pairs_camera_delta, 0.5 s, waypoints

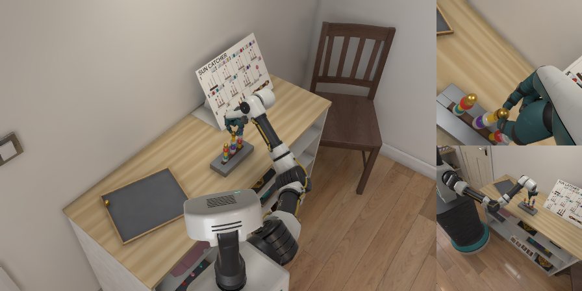R 62 -55 1582, 0 70 72, -86 -37 36, 4, tips 14 33 124, 16 59 126, 7 44 70, -9 40 63, -21 40 56. Base. Camera 2063, 0 -70 -72

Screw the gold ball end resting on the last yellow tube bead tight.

position x=+0 y=+0 z=+0 grip=+1 thumb thumb_x=-12 thumb_y=+1 thumb_z=+0 index index_x=+12 index_y=+0 index_z=+0 middle middle_x=+0 middle_y=+0 middle_z=-1 ring ring_x=+0 ring_y=+0 ring_z=+0 little little_x=+0 little_y=+0 little_z=+0 | base forward=+0 left=+0 turn_left=+0.0
